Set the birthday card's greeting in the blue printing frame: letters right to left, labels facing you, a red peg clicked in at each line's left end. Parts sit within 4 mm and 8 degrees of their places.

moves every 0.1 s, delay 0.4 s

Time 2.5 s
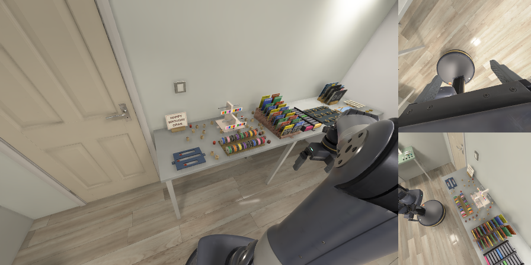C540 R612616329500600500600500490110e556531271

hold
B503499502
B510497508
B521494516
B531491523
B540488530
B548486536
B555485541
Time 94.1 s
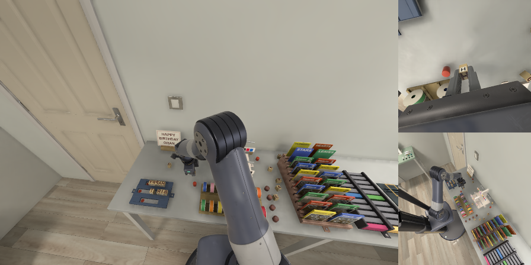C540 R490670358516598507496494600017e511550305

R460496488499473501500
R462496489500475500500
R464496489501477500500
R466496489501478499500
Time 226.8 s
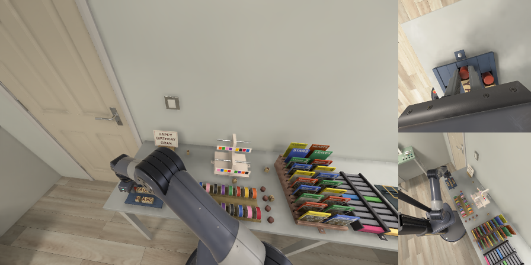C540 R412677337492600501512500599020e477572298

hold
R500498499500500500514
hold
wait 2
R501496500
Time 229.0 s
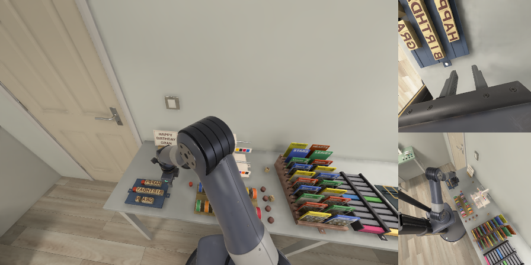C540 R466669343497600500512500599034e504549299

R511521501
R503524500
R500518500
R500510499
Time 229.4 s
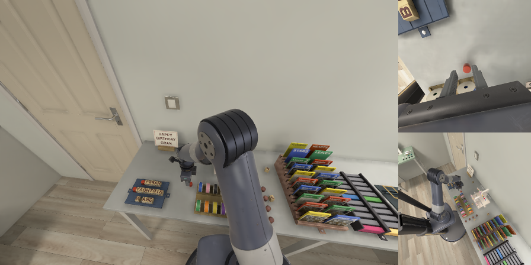C540 R486670346499600500511500599034e514546300

hold
hold
hold
R501499500500500500466
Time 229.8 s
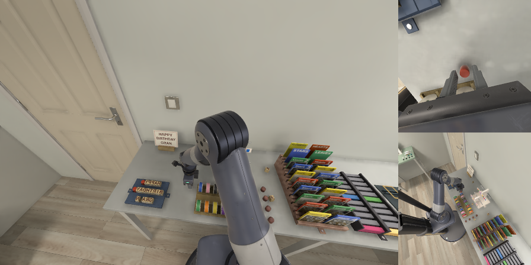C540 R488679346500600500511500599034e513550305

hold
hold
hold
hold
hold
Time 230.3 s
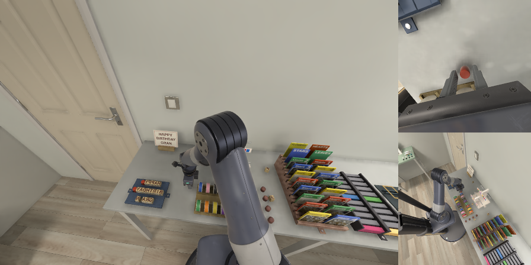C540 R488679346500600500511500599032e512550306

R500497499
R500493499
R500483499
R498471499
R487469496
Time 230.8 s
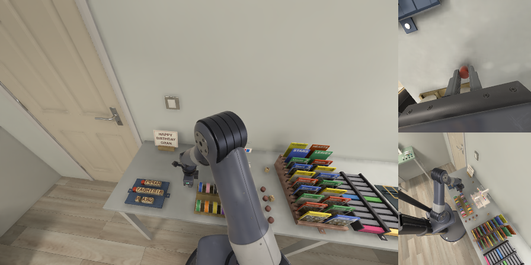C540 R488679346500600500511500599020e512550306

R472476491
R456486486
R444494483
R438499482500501500500
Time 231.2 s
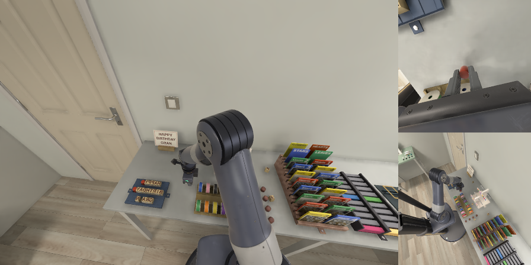C540 R487672346500600500511500599020e514547302

R436500482
R436499481
R436499481
R437500481
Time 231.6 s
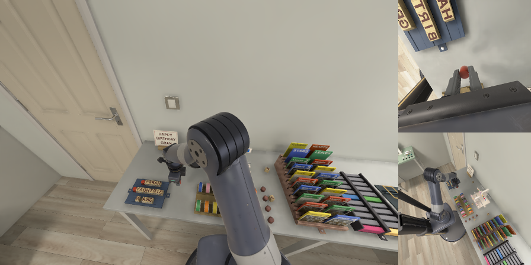C540 R469665341501600500511500599020e508546296

R439500482
R447502485
R461505489
R477507493
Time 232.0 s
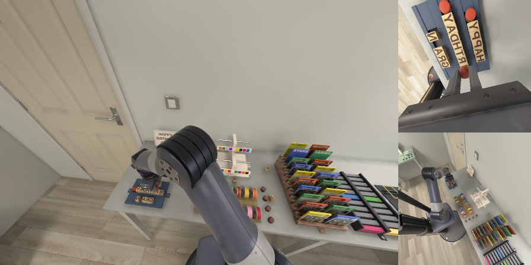C540 R441665332501600500512500599020e493553293

R490508497
R498506499
hold
hold
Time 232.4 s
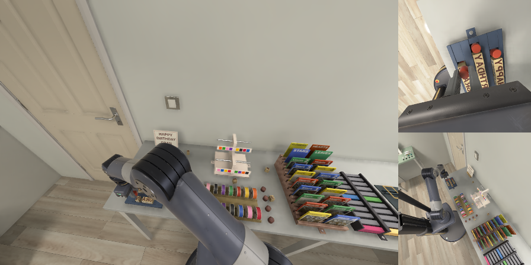C540 R419666326501600500512500599020e481562290

hold
R502505500500501500500
R502510500
R502512499
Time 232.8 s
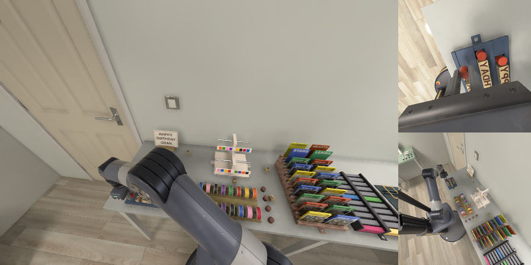C540 R416669325500600500512500599020e478565291

R501510499
R502505499
R504501500
R506499500
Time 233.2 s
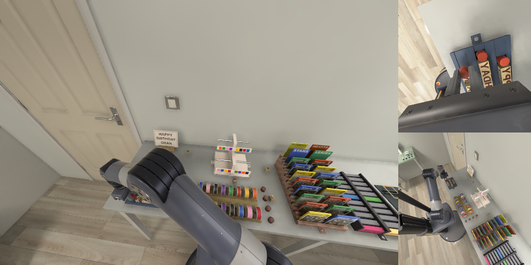C540 R416672325500600499513500599020e478566291

R507499499
R508499498
R508499498
R508499499
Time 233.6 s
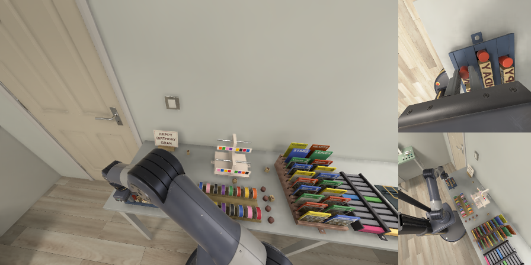C540 R417674325500600500513500599020e477567291

R506499499
hold
R501501500
R500503500
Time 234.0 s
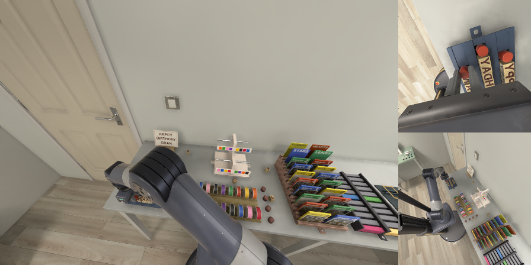C540 R420674324500600499513500599020e479565291

R500505500
R500505500
R500507500
R500509500
